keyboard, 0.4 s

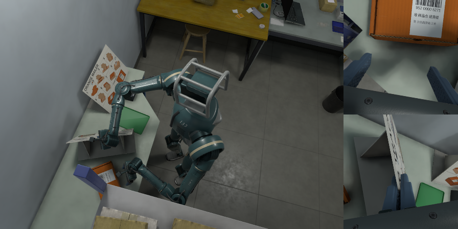R -366 1417 515, -53 77 36, -15 -50 85, 3. L -203 1540 313, -36 92 -12, -29 1 96, 96. Base. Camera 1671, 5 90 44, 100 -5 0

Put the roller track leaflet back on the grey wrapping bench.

R> d3 e14 x2
